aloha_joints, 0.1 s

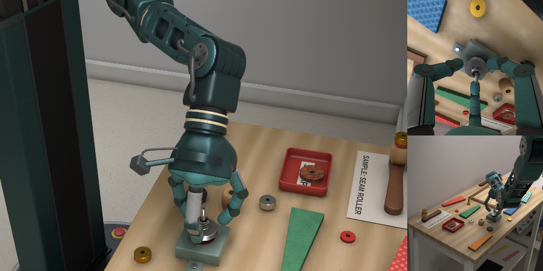R joints 29 25 67 -31 -65 -127, 486 -281 60, 0 -1 -100, -26 97 -1, 46, tips 0 -31 152, 27 16 152, -27 16 152. Torso joints 835. Base. Camera 853 -910 707, -42 72 -56, 86 51 0
[0.500, 0.442, 1.166, -0.540, -1.137, -2.223, 0.31, 0.000, -0.031, 0.152, 0.027, 0.016, 0.152, -0.027, 0.016, 0.152, 0.835, 0.000, 0.000, 0.000]

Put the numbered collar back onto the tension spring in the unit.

[0.500, 0.441, 1.172, -0.539, -1.142, -2.226, 0.32, 0.000, -0.032, 0.152, 0.028, 0.016, 0.152, -0.027, 0.016, 0.152, 0.835, 0.000, 0.000, 0.000]
